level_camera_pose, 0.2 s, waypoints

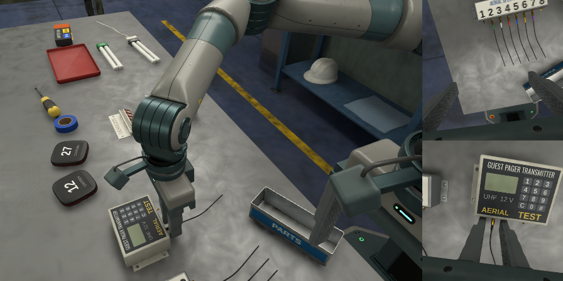R -65 542 359, 0 100 0, -47 0 88, 25. L 178 348 153, 0 100 0, -42 0 91, 128. Camera 569, 2 66 75, 100 -3 0
R484636340500600500453500588025 L545587288500600500458500591128

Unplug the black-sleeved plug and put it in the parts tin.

R484636340500600500453500588000
